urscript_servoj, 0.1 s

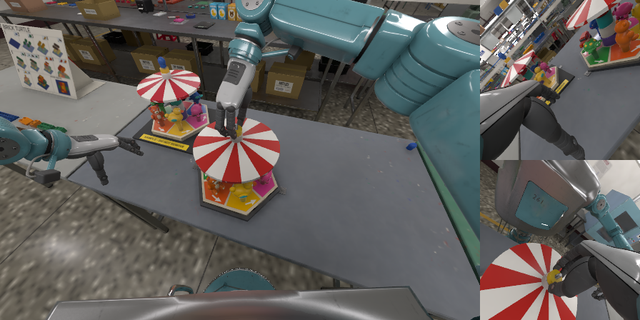R joints 111 10 -89 67 135 -94 -85, 464 -2 229, 0 0 -100, -82 57 -1, 23, tips 12 27 126, 22 65 127, 4 63 126. L joints 33 83 -26 124 78 -53 8, 453 331 106, 0 -1 -100, -87 50 0, 96, tips 15 12 123, 21 -106 124, 4 -106 125. Torso joints 240. Base. Camera 170 -2 486, 61 -2 -79, -3 -100 0
servoj([1.9292, 0.1761, -1.5530, 1.1654, 2.3493, -1.6415, -1.4792]) # right
rq_move(195) # right
set_thumb([0.012, 0.027, 0.126]) # right
set_index([0.022, 0.065, 0.127]) # right
set_middle([0.004, 0.063, 0.126]) # right
servoj([0.5756, 1.4561, -0.4606, 2.1581, 1.3624, -0.9264, 0.1423]) # left
rq_move(0) # left
set_thumb([0.015, 0.012, 0.123]) # left
set_index([0.021, -0.106, 0.124]) # left
set_middle([0.004, -0.106, 0.125]) # left
set_torso([0.240])
set_base([0.000, 0.000, 0.0000])

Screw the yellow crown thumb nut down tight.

servoj([1.9735, 0.3628, -1.6035, 1.4534, 2.3013, -1.2781, -1.0178]) # right
rq_move(236) # right
set_thumb([0.018, 0.051, 0.116]) # right
set_index([0.021, 0.051, 0.120]) # right
set_middle([0.005, 0.061, 0.123]) # right
servoj([0.5739, 1.4576, -0.4612, 2.1592, 1.3604, -0.9245, 0.1435]) # left
set_base([0.000, 0.000, -0.0003])
